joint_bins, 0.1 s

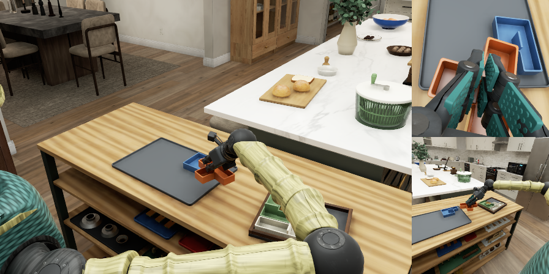R joints 108 63 76 114 115 44 -24, 736 -174 141, 30 67 -68, 91 -41 0, 6. Torso joints 506. Camera -224 -735 846, 76 45 -47, 50 -86 -2

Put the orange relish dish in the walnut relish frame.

132 136 124 130 119 128 139 0 128
